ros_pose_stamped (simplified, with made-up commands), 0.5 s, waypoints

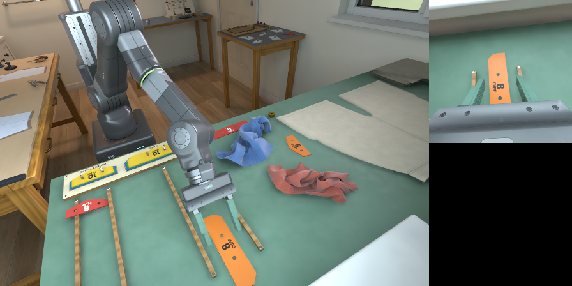R 802 159 838, 67 0 -75, 0 -100 0, 62. Base. Camera 1059 56 1302, -73 30 -61, 43 90 -8
pose: {position: {x: 0.8023, y: 0.1592, z: 0.8376}, orientation: {x: 0.934, y: -0.001, z: 0.356, w: 0.001}}
gripper: {position: 0.0618}
base: {forward: 0.0000, left: 0.0000, turn_left: 0.000}

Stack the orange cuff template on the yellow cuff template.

pose: {position: {x: 0.8115, y: 0.1650, z: 0.8245}, orientation: {x: 0.934, y: 0.007, z: 0.357, w: -0.002}}
base: {forward: 0.0000, left: 0.0002, turn_left: 0.000}
